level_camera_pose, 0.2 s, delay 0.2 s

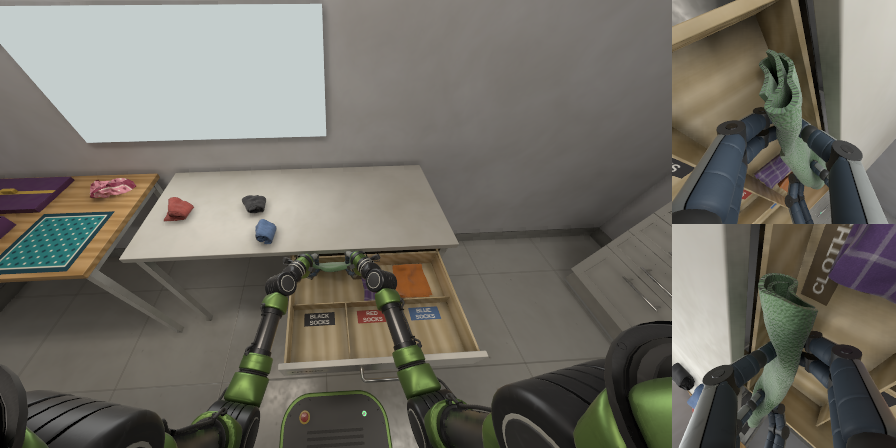R 52 818 495, -28 85 44, 38 52 -76, 7, tips 0 -13 144, 12 11 145, -12 11 145. L -83 818 484, 27 85 45, 36 -53 77, 3, tips 0 14 146, 12 -6 147, -12 -6 147. Base. Head -3 49. Camera 1606, 0 75 66, 100 0 0
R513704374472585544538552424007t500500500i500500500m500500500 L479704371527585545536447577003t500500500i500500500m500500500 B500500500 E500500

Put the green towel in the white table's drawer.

R510713374473586543539550423000t500508497i500494498m500494498 L476713371526586544537449578000t500483493i500512495m500511495 E499501
